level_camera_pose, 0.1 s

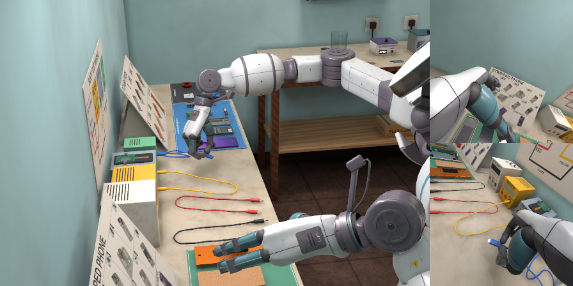R -62 826 1661, 21 98 -1, -71 15 -69, 0, tips 24 45 134, 27 70 136, 9 56 78. L 56 569 797, -42 57 70, 86 0 51, 119, tips 21 14 152, 30 -130 154, 6 -130 154. Base. Camera 891, -1 42 91, 100 3 0
R484706665521598499429515431000t500500500i500500500m500500500 L514642449458557570586500551119t500500500i500500500m500500500 B500500500

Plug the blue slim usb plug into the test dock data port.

R484706665519598494413514453000t501509496i502491495 L514642449458557570586500552119
